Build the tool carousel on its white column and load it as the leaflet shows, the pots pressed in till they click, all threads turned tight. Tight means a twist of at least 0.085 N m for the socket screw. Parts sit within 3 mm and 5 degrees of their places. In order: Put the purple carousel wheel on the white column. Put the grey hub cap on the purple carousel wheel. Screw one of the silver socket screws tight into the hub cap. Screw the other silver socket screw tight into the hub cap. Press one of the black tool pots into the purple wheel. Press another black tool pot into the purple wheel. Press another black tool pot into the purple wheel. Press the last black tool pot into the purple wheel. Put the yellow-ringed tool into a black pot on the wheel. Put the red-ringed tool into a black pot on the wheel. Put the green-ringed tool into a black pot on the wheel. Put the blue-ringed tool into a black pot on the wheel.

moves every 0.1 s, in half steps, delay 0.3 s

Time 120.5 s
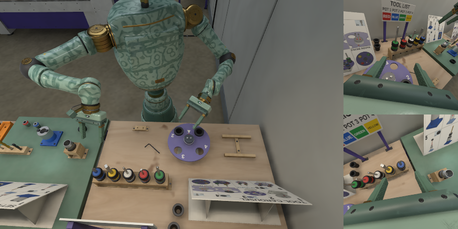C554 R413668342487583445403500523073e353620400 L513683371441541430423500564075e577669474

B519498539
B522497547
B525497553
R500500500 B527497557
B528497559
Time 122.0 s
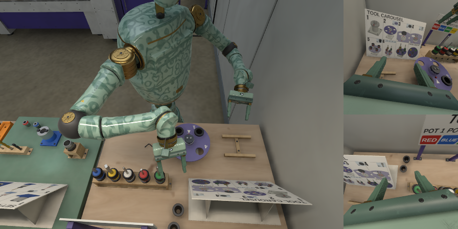C554 R501668306514583446403500476073e419620332 L577684379480541411402500521075e585669500

hold
hold
hold
hold
R497512493
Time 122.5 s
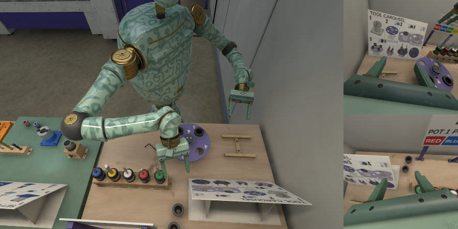C554 R503668306514583446403500475073e422620330 L578683379481541411402500520075e585669500

R495528485
R494546472
R490562463
R488572459
R488574459
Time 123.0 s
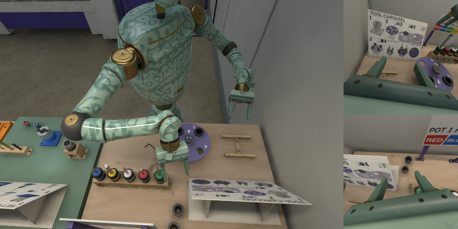C554 R502674302514583446403500475073e422622330 L578683379481541411402500520075e585669500

R488572459
R489572457500500500500
R489572457
R491574457
R491572455502502498500
